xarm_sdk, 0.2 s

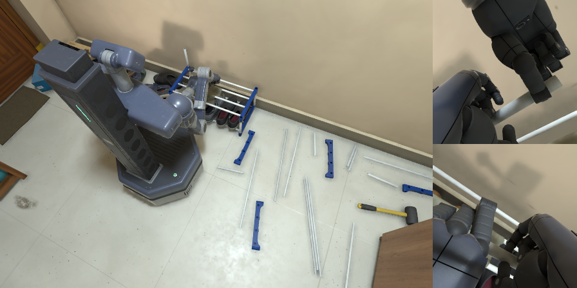R 533 -98 335, -9 5 -99, 100 0 -9, 2, tips 17 34 106, 18 57 108, 6 45 63, -10 43 56, -22 42 51. L 539 -32 341, 75 2 -66, -65 -7 -75, 19, tips 17 -23 107, 17 -70 108, 6 -43 74, -10 -40 66, -21 -39 60. Base. Camera -406 -697 1586, 40 26 -88, 46 -89 -5
right.set_servo_cartesian([533.0, -98.1, 334.9, -174.8, -3.0, 89.9])
right.set_gripper_position(17)
right.move_thumb(17.0, 34.2, 105.7)
right.move_index(18.5, 57.4, 107.7)
right.move_middle(6.3, 44.8, 62.5)
right.move_ring(-9.9, 43.1, 55.8)
right.move_little(-21.7, 41.7, 51.2)
left.set_servo_cartesian([539.5, -32.4, 340.7, -131.1, -2.0, -86.6])
left.set_gripper_position(164)
left.move_thumb(17.1, -23.4, 106.7)
left.move_index(16.8, -70.4, 107.6)
left.move_middle(6.4, -43.4, 74.2)
left.move_ring(-9.9, -40.0, 66.0)
left.move_little(-21.4, -39.4, 59.5)
base.move(0.0, 0.0, 0.0)

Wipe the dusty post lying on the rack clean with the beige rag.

right.set_servo_cartesian([533.0, -98.1, 335.0, -174.8, -3.0, 89.9])
right.set_gripper_position(0)
right.move_thumb(19.8, 52.5, 95.6)
right.move_index(22.7, 38.6, 94.8)
right.move_ring(-10.0, 43.4, 55.5)
right.move_little(-21.3, 41.7, 51.2)
left.set_servo_cartesian([539.3, -32.4, 340.7, -131.1, -2.0, -86.5])
left.set_gripper_position(102)
left.move_thumb(17.1, -28.2, 106.7)
left.move_index(16.8, -65.6, 107.6)
left.move_middle(6.4, -43.5, 73.8)
left.move_ring(-9.9, -40.1, 65.9)
left.move_little(-21.2, -39.3, 58.9)
base.move(0.1, 0.0, 0.0)
